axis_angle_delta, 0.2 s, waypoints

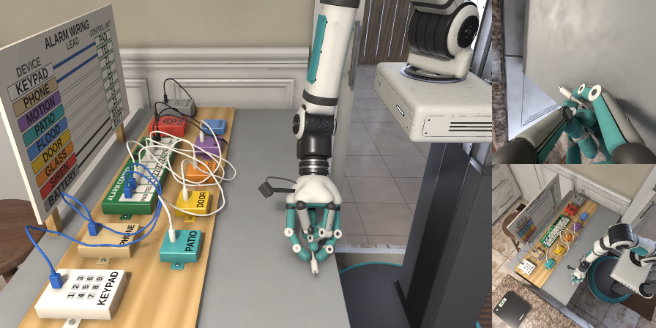R 362 363 855, 2 62 -79, -60 -62 -50, 21, tips 0 32 88, 12 -6 146, -6 -9 126, -8 10 145, 18 4 103. Base. Camera 458 944 1377, 4 -87 -49, -100 -4 -1

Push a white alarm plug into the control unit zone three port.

position: -0.1 0.0 -0.2; rotation: -0.62 0.76 -0.22 0.2; gripper: 2.9; thumb: 0.0 -0.4 1.2; index: 0.4 0.7 0.2; middle: -0.7 -0.8 -1.4; ring: -0.1 0.7 0.4; little: 0.2 0.2 -1.0
base: 0.0 0.0 0.0
